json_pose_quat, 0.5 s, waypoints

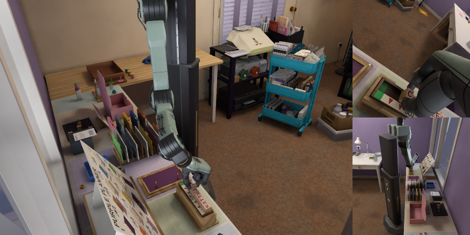R 462 337 104, 10 -7 -99, -76 64 -12, 8, tips 20 37 148, 21 75 150, 8 54 76, -14 51 67. Base. Camera 1169 617 888, -77 -37 -52, -42 91 -4
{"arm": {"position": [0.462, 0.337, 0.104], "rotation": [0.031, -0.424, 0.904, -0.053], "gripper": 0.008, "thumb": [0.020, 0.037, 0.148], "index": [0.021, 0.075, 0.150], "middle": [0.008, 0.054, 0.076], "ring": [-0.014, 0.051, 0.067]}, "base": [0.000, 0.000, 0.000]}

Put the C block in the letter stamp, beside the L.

{"arm": {"position": [0.468, 0.336, 0.094], "rotation": [0.002, -0.425, 0.905, 0.002], "gripper": 0.000, "thumb": [0.021, 0.052, 0.144], "index": [0.023, 0.059, 0.146], "ring": [-0.014, 0.051, 0.068]}}
